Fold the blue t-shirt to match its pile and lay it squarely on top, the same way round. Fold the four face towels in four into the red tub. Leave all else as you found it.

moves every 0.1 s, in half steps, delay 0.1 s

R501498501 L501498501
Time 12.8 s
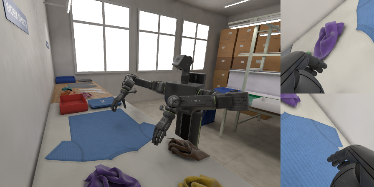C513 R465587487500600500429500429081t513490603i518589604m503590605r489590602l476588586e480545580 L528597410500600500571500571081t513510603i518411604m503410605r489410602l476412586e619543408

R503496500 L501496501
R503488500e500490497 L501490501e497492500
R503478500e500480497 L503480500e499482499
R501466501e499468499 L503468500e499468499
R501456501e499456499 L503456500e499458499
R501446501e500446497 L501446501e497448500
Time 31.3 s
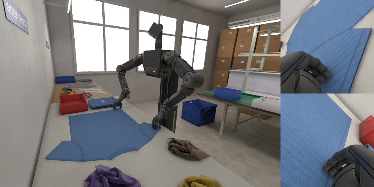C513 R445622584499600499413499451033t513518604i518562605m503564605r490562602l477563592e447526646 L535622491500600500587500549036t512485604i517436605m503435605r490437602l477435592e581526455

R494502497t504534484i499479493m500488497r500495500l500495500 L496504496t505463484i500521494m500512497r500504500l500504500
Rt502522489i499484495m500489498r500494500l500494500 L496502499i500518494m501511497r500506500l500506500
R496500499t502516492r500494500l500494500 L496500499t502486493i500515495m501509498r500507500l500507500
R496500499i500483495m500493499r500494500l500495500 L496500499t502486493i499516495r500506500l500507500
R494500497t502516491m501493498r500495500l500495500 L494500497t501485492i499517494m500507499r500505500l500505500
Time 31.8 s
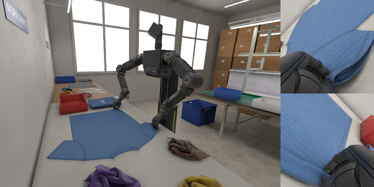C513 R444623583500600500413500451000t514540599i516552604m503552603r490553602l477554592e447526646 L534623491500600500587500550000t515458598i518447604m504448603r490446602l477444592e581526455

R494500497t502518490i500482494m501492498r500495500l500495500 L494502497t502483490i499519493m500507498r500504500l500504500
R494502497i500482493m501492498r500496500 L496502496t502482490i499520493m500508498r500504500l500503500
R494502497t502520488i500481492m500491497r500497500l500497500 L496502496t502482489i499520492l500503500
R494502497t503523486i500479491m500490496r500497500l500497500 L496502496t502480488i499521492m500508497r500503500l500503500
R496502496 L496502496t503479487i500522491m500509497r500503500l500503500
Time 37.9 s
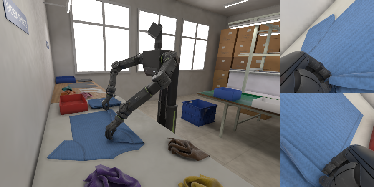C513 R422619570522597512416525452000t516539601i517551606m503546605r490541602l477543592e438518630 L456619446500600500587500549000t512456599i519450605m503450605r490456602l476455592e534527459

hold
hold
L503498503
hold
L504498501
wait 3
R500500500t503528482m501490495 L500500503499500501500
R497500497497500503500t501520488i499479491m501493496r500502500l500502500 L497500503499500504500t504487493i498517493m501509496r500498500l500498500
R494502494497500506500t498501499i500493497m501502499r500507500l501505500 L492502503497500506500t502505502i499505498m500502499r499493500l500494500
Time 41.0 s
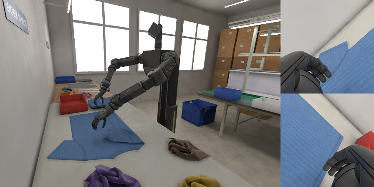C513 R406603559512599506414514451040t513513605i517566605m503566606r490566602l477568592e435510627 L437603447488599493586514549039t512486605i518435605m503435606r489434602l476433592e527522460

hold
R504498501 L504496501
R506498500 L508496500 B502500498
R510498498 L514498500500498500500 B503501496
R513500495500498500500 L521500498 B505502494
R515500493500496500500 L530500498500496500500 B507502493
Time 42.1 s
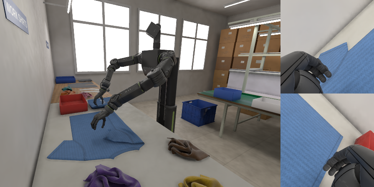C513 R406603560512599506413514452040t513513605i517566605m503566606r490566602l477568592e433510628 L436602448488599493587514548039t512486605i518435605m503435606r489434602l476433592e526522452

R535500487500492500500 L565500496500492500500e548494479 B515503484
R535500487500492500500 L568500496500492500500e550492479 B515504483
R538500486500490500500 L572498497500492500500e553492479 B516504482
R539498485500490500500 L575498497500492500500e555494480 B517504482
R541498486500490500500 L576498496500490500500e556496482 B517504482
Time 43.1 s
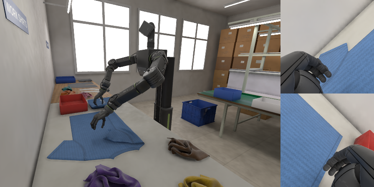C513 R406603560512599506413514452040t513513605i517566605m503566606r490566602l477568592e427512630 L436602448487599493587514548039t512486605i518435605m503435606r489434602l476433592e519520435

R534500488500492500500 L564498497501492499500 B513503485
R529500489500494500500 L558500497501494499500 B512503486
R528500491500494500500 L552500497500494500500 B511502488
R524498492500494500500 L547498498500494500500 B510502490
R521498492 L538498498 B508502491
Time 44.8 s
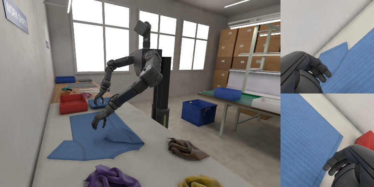C513 R407603560512599507414514452040t513513605i517566605m503566606r490566602l477568592e425513631 L438602447488599493586514548039t512486605i518435605m503435606r489434602l476433592e516518429

R501498501
Re499502501 L501498501e501504499
Re499504501 Le503508497
R501498501e499508504 L501496501e506510497
Re499510507 Le507512496
Re499512507 Le508516494
Re499514510 Le511520494
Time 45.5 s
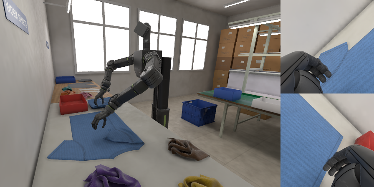C513 R407603560512599507414514452040t513513605i517566605m503566606r490566602l477568592e425515632 L438602447488599493586514548039t512486605i518435605m503435606r489434602l476433592e517520428

Re499516510 Le511524494
Re500518511 Le514526494
Re500518511 Le514526494
Re500518511 Le513526495
R501496501e502518510 Le511526494
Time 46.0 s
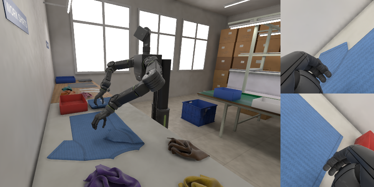C513 R407602560512599507414514452040t513513605i517566605m503566606r490566602l477568592e425518634 L438602447488599493586514548039t512486605i518435605m503435606r489434602l476433592e520524427

Re502520510 Le513530495
R501498501e502520510 Le513530495
Re502522510 Le514532497
Re503522508 Le513530495
Re503524508 Le514534497
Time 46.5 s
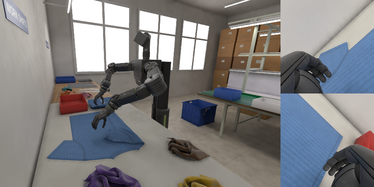C513 R407602560512599507414514452040t513513605i517566605m503566606r490566602l477568592e425523637 L438602447488599493586514548039t512486605i518435605m503435606r489434602l476433592e523530426

Re503524508 Le514534497
Re503524508 Le513534498
Re504522507 Le510532498
R501500501e504522507 L501500501e510534498
Re504524507 Le510536498
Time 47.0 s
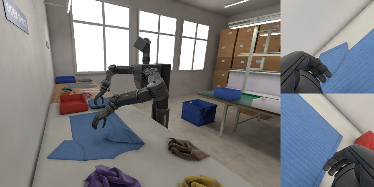C513 R407602560512599507413514452040t513513605i517566605m503566606r490566602l477568592e426527639 L438602447488599493586514548039t512486605i518435605m503435606r489434602l476433592e526537426

Re504524507 Le510536498
R501500501e503520506 Le507530498
Re503514503 Le506524500
Re501510501 L501500501e503518500
R501500501
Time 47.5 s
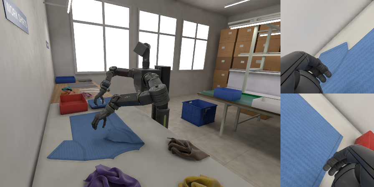C513 R407602560512599507414514452040t513513605i517566605m503566606r490566602l477568592e427531640 L438602447488599493586514548039t512486605i518435605m503435606r489434602l476433592e528543425

hold
hold
hold
R471502486499500501500t500501500i500499500m500499500r500499500l500499500 L475500476501500499500i500501500r500501500
R443502470499500504500t500502500 L449502452501500496500t500499500m500501500l500501500
R420506456497500506500t500501500i500498500m500498500l500498500 L428504434503500494500
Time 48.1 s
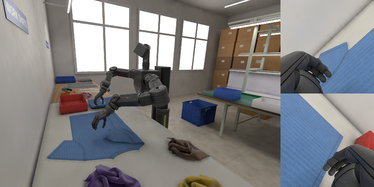C513 R405602559512599507413513452040t513514605i517565605m503565606r490566602l477568592e426532638 L436602446488599493587513548039t512487605i518435605m503435606r490435602l476433592e526544425

R413508452496500507500t500501500i500499500m500499500r500498500 L422508428503498494500r500502500
R413510452496500507500t500501500i500498500m500498500l500498500 L421508430504498496500t500499500i500501500m500501500l500501500
R416510455495500509500i500499500r500498500e479510447 L424508432504500496500r500502500
R418512458495500509500t500506499i500497499m500498499e480510442 L424512435503500494500t501494499i500503499m500502499l500502500e431508509
R418514458495500509500t500501500i500499500m500499500r500498500l500499500 L425514437503500494500t500498500i500502500m500502500r500501500l500501500
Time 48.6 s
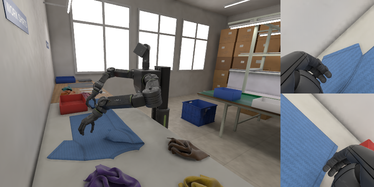C513 R387605549508600504413509451036t513515605i517563605m503563606r490563602l477565592e421534627 L420604432493600497587508549037t512485605i518436605m503436605r490437602l476434592e514546426

R420516459496500507500t500505499i500497499m500498499r500499500l500499500 L424516438503498494500t501494499i500503500r500501500l501502500
R421520461496500507500t500499500i500500501m500499500 L424516441501498496500t500501500i500501500l501500500
R423522462496500507500 L427520444501500496500l500501500
R426526462496500507500 L427524446500500497500
R427530463496500507500e491532431 L430530449500500497500
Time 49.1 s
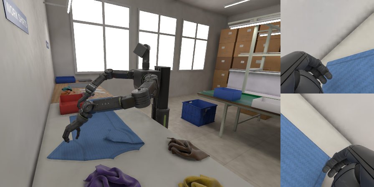C513 R369609540504600502413504451032t513518604i517562606m503561605r490562602l477564592e418538615 L403609418498600499587502549032t513483604i518439605m503438605r490438602l477436592e499548430

R430536463i500500499e496536427 L430538449500500497500
R433542466497500506500e497540419 L431542451500500497500
R439544469497500506500 L434542456500500497500
R456532480 L456530471
L479518488
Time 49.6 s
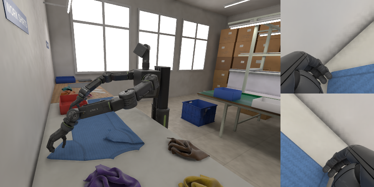C513 R356616533501600500413501451032t513517604i517562605m503561605r490562602l477564592e418546601 L390616409500600501587499549032t513483604i518439605m503438605r490438602l476436592e479554441

R493504499
hold
hold
hold
hold
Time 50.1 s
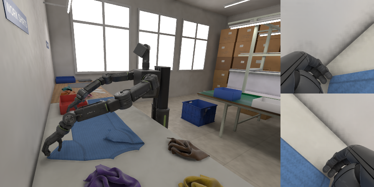C513 R354618532500600500413500451032t513517604i517562605m503561605r490562602l477564592e418547600 L388618408500600500587500549032t513483604i518439605m503438605r490438602l476436592e478555443

hold
L503496506
L503494506
hold
hold
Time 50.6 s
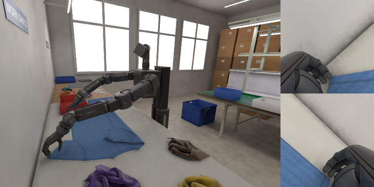C513 R354618532500600500413500451032t513517604i517562605m503561605r490562602l477564592e418547600 L388618408500600500587500549032t513483604i518439605m503438605r490438602l476436592e478555443

hold
R503514503 L502512507
R502526504 L499526510
R502530504 L499530510
R500522503 L499522507
R501514501 L503514503
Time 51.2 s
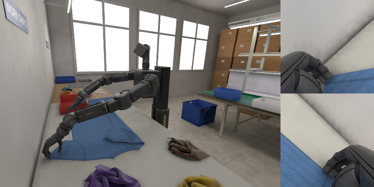C513 R354622532500600500413500451032t513517604i517562605m503561605r490562602l477564592e418549599 L388622409500600500587500549032t513483604i518439605m503438605r490438602l476436592e476557445

R504508501 L504506504
hold
Rt500502500i500499500m500498500r500497500l500498500 Lt500498500i500502500m500503500r500503500l500501500
R503504503t501506499i500498500m500499500r500495500l500494500 L504504504t500493499m500502499r500506500l500505500
R506504503t502520495i500490498m500495499 L506504506t502479495i500510498m500506498
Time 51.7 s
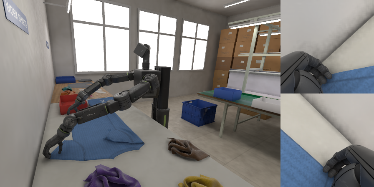C513 R354623532500600500413500451031t512518604i517562605m503561605r490561602l476563592e418550598 L388622409500600500587500549031t513482604i518439605m503439605r490439602l476437592e476558445

R507504504t504533487i500483495m500491497r500496500 L509502505t504467487i499517495m501509497r500504500l501505500
R507504504t504534484i500481494m500489497r500497500l500497500 L509502505t504466483i499520494m501511497r500503500l501504500
R509502505t503524487i500485495m500491497r500496500l500496500 L509500505t503477487i499515495m500510498r500504500l500505500
R509500505t503518490i499486495m500492498r500496500l500495500 L509498505t502484491i500514495r500505500l500505499
R510500507t503519489i499485495m501492498r500496500l501495500 L510498507t503483490i500516494m500506499r500505500l500505499
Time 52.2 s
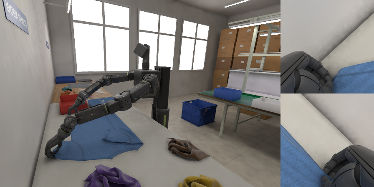C513 R355623533500600500413500451000t515540598i518552603m503552603r490554602l476556592e418550600 L389623409500600500587500549000t514458598i516449603m504452602r490446602l477445592e478557444

Rt503519488i499483494m501492498r500496500l501496500 L509500505t503482490i500517494m500505499r500505500l500504500
R507502507t503520488i499482494m501491498r500497500l500497500 L509500505t503482489i500519493m500505499r500504500l500504500
R509502505t503521487i499481493r500497500l500497500 L509500505t503481488i500520493m500505499r500504500l500504500
R510502507m500491497r500497500 L510502507t503480487i499521492r500503500l500504500
R510502507t503523485i499480492m500490496r500497500l500497500 L509500505t503487491i496513494m501504499r500504500l500504500
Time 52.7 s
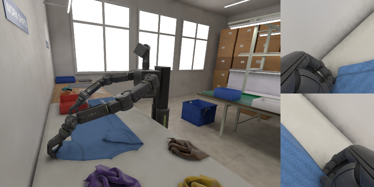C513 R356623533500600500413499451000t516540600i521551604m504550604r490549602l477550592e418549601 L390623410500600500587500549000t514446592i520462600m503458601r490453602l477452592e480557442

Rt502524485 Lt502495498i497505498r500504500l500504500
Rm500490496r500498500 L504496504t499523513i499490505m500495504r500499500l500498500
Ri493485493m500490496r500498500l500498500 Lt501516511i500493504m500496503r500501500l500501500
Rt504523485m500489496r500498500 Lt502507506i500500501m500500501r500501500
Rr500498500 Lt501517510i500497503m500501502r500506500l500505500
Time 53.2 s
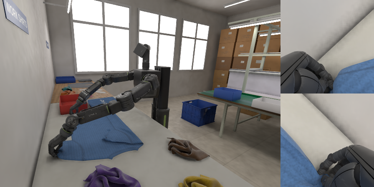C513 R357623534500600500413500451000t513542599i524547604m504550604r490546603l477547592e418549602 L391623410500600500587500549000t512446594i518459603m503457603r490455603l476453592e481557441

Rt504523485i493485493l500499500 L503500503t501516510i500499502m500502502r500506499l501505500
R503504506i493484493 L504500504i500500502m500503502l501505500
Rm501488495r500499499l500499500 Lt501513508i500503500m500504500
Rt505524484r500498499 Lt501511506i499504499r500501500
Ri495482491l500499500 Lt502506503i498506498m501503499
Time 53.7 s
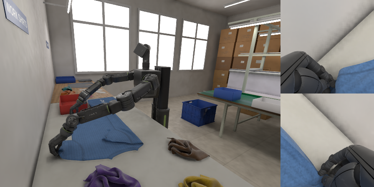C513 R357623534500600500413499451000t512542600i520548604m503549605r490545602l476546592e418549602 L391622411500600500587500549000t511450600i519457606m503460606r489461602l477460592e481557441

Ri496481491 Lt503490494i497514494m501507496
Rr500499500 Lt506476485i496522489m502511494
Rm501487495 Lt507473482i496524487m502512493
Rt506525483l501499500 Lt507476483i495520488m502509495
Li496520488
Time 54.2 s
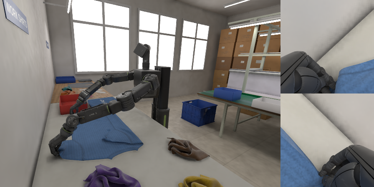C513 R357623534500600500413499451000t511542600i520548605m502549605r490543602l477545592e418549602 L391623411500600500587500549000t511445598i518462604m504467603r489462602l477460592e481557441

R502504504r500499500
Ri497480491
hold
Rt507526483i497480490
Rt508527482i499479489m502487494r500499500l500499500
hold
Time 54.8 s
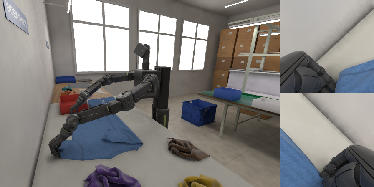C513 R357623534500600500413500451000t510541600i518548605m501548605r490542602l477544592e418549602 L391623411500600500587500549000t511445598i518463604m504466603r489462602l477460592e481557441

hold
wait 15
L500486503
L500472503t507480485
L500460503500500503500t505489492i498512493m500501498r500497500l499497500
L501458501499500504500t503504502i499504499m500497501l500497500e512476487
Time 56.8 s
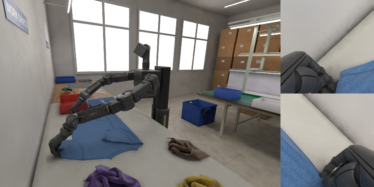C513 R357623534500600500413500451000t509541600i517548605m500548605r490542602l477543592e418549602 L391621411500600500587500549000t511444598i518463604m504466603r489462602l477460592e482555440

L503466503497500506500t503521506i500492501m499489502r500494499l499492500
L503476503t502520507i500495501m499490503r500496500l500496500
L502486504497500506500t501524506i500492500m499486503r500492500l500493500
L502492504497500506500t501529507i500485502m499484504r500489501l500491500
Lt502529507i501482502m498476505r500485500l500487500
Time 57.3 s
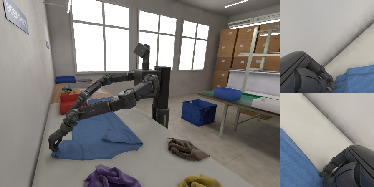C513 R357623534500600500413500451000t509541600i517548605m500548605r490542602l477543592e418549602 L391615411497600498587504549000t512448596i518461602m504465599r489454602l477452592e484553438

Lt500536510i501473503m498470507r500484500l499484500
Lt500536511i502473504r500488500
Lt499537510m498474508r500492500l501491500
Lt498536509i503473506m499476508l501495500
Li503475507m498478508
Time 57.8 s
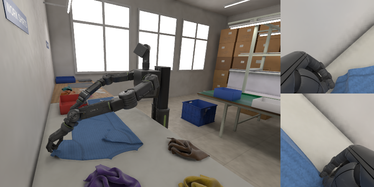C513 R357623534500600500413500451000t509541600i517548605m500548605r490542602l477543592e418549602 L391615411495600498587505549000t513450596i518460598m503457597r489435602l476434592e485553437

Lt498537507m499483505
Lt500514500i500492501m501494501
Rm504487494 Lm501498500
Lt501501500i499498500m501499500
Li499500500
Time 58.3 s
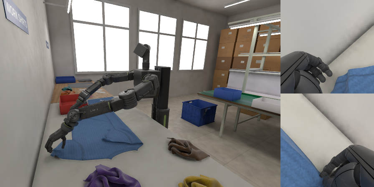C513 R357623534500600500413500451000t510541600i517548605m500548605r490542602l477543592e418549602 L391615411495600498587505549042t510488604i520433605m503434605r489434602l477432592e485553437

hold
Lt501500500i499501500
hold
Lt501500500
L500502506500496500500t501499500i499500500
L499512513500488500500
L498522520499478499500
L499526521499472499500
L499526518500474500500
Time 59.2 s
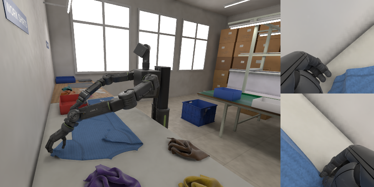C513 R357623534500600500413500451000t510541600i517548605m501548605r490542602l477543592e418549602 L391617412496600497583505555041t512487604i518434605m503434605r489434602l477432592e483554439

L500524511500482500500
L502522507
L500518503
L501514501
hold
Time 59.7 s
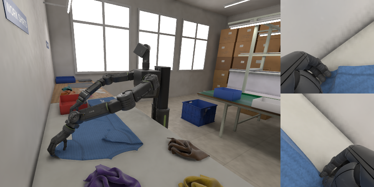C513 R357622534500600500413500451000t510541600i517548605m501548605r490542602l477543592e418549602 L390622414496600497577505564041t512487604i518434605m503434605r489434602l477432592e482556440

L503506503r500503500l500503500
Lt501493500i500503500m501502500r500505500l500506500
L503506503t501487498i500507499m501503499
L504504504t502481497i499510499m500505499r500503500
L504504504500500500500t502483496i499509498m500505499r500503500l500503500
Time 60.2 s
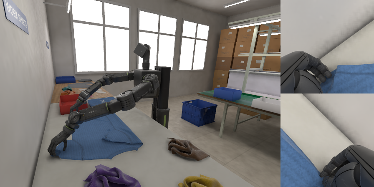C513 R357622534500600500413499451000t510541600i517548605m501549605r490542602l477543592e418549602 L391622414496600497577504564031t512480603i518438605m504436605r489439602l477437592e482556440

Lt501488498i500507499m500505500r500504500l500503500
L504502504t501492498i500506499m500505500r500505500l500505500
L504500504i500505500m500505500r500505500l500505500
L504500504t500496499i500505500m500505500r500504500l500504500
L504500504t500496500m500504500r500504500l500504500
